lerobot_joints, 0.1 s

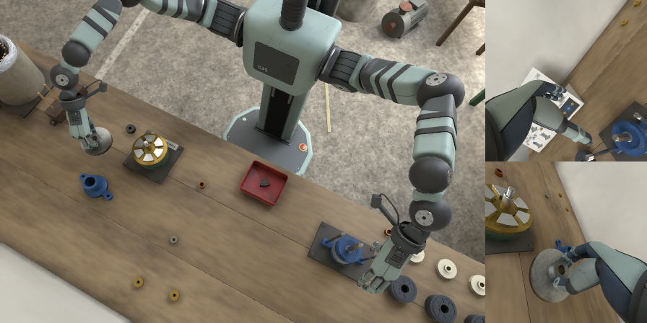R joints 137 48 20 74 20 -40 -79, 584 -390 107, 1 1 -100, 82 58 1, 27, tips 12 19 104, 20 58 106, 5 58 105, -8 36 47. L joints 153 43 24 68 50 -33 -64, 567 447 244, -1 1 -100, -100 0 1, 81, tips 13 10 103, 18 -89 104, 3 -89 105, -11 -90 102. Torso joints 657. Base. Camera 765 198 994, -35 -16 -92, -47 88 3
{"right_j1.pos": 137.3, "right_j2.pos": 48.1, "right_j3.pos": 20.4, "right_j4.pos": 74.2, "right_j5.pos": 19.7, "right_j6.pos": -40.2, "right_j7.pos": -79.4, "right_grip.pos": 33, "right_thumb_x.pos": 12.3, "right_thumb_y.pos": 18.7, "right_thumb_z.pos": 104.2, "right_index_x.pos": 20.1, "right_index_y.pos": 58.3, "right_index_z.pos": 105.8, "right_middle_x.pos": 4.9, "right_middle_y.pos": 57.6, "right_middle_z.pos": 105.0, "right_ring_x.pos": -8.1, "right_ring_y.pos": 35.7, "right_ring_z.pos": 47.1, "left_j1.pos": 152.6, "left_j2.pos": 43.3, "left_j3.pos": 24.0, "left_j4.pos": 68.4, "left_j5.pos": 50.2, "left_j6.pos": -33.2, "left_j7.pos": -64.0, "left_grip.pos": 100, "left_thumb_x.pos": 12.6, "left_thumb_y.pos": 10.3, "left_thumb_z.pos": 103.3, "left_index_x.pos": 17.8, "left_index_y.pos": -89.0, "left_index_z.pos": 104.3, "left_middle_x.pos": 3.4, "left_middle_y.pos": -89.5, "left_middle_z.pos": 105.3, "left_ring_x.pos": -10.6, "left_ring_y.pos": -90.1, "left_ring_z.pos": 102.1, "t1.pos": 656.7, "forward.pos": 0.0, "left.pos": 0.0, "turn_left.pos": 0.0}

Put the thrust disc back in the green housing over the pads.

{"right_j1.pos": 144.5, "right_j2.pos": 46.0, "right_j3.pos": 20.8, "right_j4.pos": 80.3, "right_j5.pos": 25.0, "right_j6.pos": -39.4, "right_j7.pos": -76.4, "right_grip.pos": 15, "right_thumb_x.pos": 14.6, "right_thumb_y.pos": 39.2, "right_thumb_z.pos": 98.3, "right_index_x.pos": 18.3, "right_index_y.pos": 45.3, "right_index_z.pos": 102.3, "right_middle_x.pos": 4.8, "right_middle_y.pos": 49.5, "right_middle_z.pos": 102.2, "right_ring_x.pos": -8.1, "right_ring_y.pos": 35.3, "right_ring_z.pos": 47.4, "left_j1.pos": 152.6, "left_j2.pos": 43.4, "left_j3.pos": 24.0, "left_j4.pos": 68.5, "left_j5.pos": 50.2, "left_j6.pos": -33.1, "left_j7.pos": -64.0, "left_grip.pos": 100, "left_thumb_x.pos": 12.6, "left_thumb_y.pos": 10.3, "left_thumb_z.pos": 103.3, "left_index_x.pos": 17.8, "left_index_y.pos": -89.0, "left_index_z.pos": 104.3, "left_middle_x.pos": 3.4, "left_middle_y.pos": -89.5, "left_middle_z.pos": 105.3, "left_ring_x.pos": -10.6, "left_ring_y.pos": -90.1, "left_ring_z.pos": 102.1, "t1.pos": 657.1, "forward.pos": 0.0, "left.pos": 0.0, "turn_left.pos": 0.0}
